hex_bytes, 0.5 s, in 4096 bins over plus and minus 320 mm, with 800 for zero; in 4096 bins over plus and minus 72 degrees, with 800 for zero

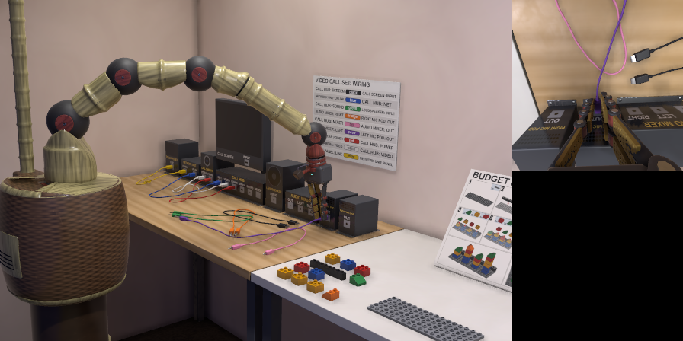R 221 596 2045, 12 99 10, -61 0 79, 13. Base. Camera 1451, 0 21 98, 100 0 0

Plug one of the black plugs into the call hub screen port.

8057FE7CD800800800CB9800800800
